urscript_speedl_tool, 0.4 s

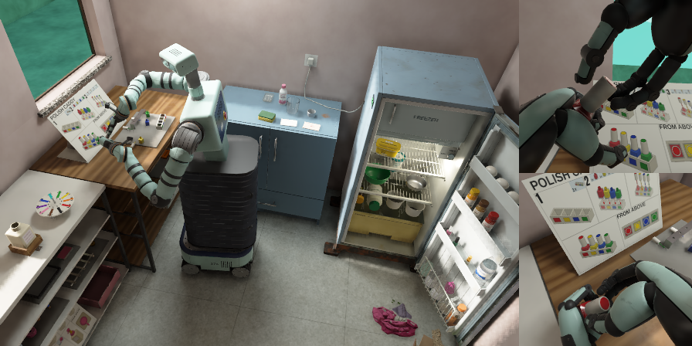R -707 1136 1527, -42 70 -57, -34 46 82, 28, tips 13 19 104, 20 59 105, 5 59 105. L -744 1192 1548, -34 45 83, 86 51 8, 3, tips 12 -15 104, 17 -31 59, 5 -30 58. Base. Camera 2125, 2 67 74, 100 -3 0

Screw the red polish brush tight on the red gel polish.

speedl(in_tool([0.000, 0.003, 0.001, 0.00, 0.00, 0.00]), a=5) # right
rq_move(168) # right
set_thumb([0.000, 0.000, 0.000]) # right
set_index([0.000, 0.000, 0.000]) # right
set_middle([0.000, 0.000, 0.000]) # right
speedl(in_tool([0.000, 0.000, 0.000, 0.00, 0.00, 0.00]), a=5) # left
rq_move(240) # left
set_thumb([0.000, 0.000, 0.000]) # left
set_index([0.000, 0.000, 0.000]) # left
set_middle([0.000, 0.000, 0.000]) # left
set_base([0.000, 0.000, 0.000])
